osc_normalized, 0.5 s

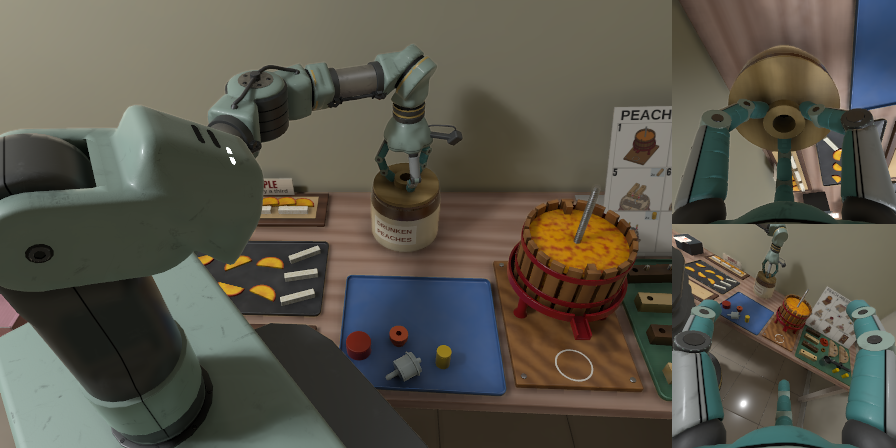R 343 -318 1214, 47 82 -33, 84 -52 -11, 142, tips 0 -82 147, 71 41 147, -71 41 147. L 613 378 932, 0 0 -100, -45 -89 0, 40, tips 0 28 145, 23 -14 145, -26 -14 144. Base. Camera 38 -217 1606, 39 60 -70, 79 -60 -7

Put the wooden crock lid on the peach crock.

[-0.007, -0.003, 0.002, 0.000, 0.000, 0.000, -1.00, 0.000, 0.000, 0.000, 0.000, 0.000, 0.000, 0.000, 0.000, 0.000, -0.005, 0.001, 0.013, 0.000, 0.000, 0.000, 0.43, 0.000, 0.203, 0.101, 0.231, -0.141, 0.163, -0.242, -0.134, 0.157, 0.000, 0.000, 0.000]
